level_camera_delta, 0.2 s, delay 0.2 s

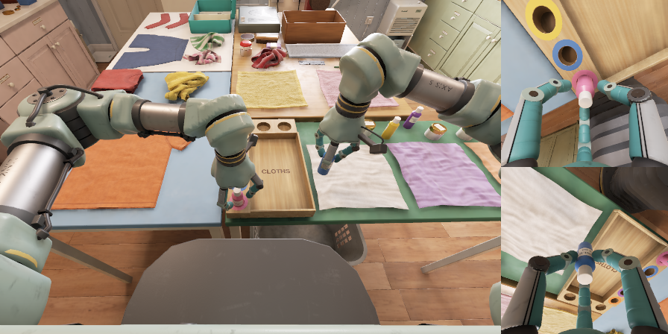R 198 416 356, 0 100 0, -100 0 -1, 25, tips 0 -20 146, 19 11 146, -17 10 146. L -36 471 283, 2 100 2, 100 -2 1, 46, tips 0 31 147, 27 -15 147, -27 -15 147. Base. Head 0 52. Camera 551, 0 79 62, 100 0 0

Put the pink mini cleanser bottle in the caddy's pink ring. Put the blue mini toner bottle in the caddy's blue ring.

R500500500500500500485t501510496i489492494m510494495 L482445527500500500501t500500500i500500500m500500500 B500500500
